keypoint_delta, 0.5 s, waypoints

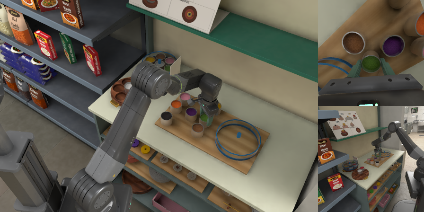R 214 1149 920, 0 100 0, -39 0 92, 55. Base. Camera 1200, 0 75 66, 100 0 0

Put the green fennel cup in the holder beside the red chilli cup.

R483445514499500504503500495 B500500500
